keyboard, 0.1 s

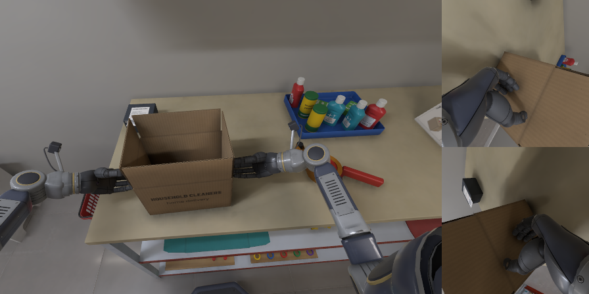R 40 521 372, -98 -11 -18, -19 84 51, 52, tips 15 13 124, 21 81 125, 5 78 126, -12 80 121, -28 83 109. L -262 523 337, 99 -12 6, -7 -84 -54, 49, tips 15 -13 124, 21 -75 125, 4 -80 125, -13 -81 122, -28 -83 109. Base. Head -7 50. Camera 658, 0 77 64, 100 0 0

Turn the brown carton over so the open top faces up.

R> d12 r1 w2 z4 L> a12 r1 s1 z3 index 0 -2 -1
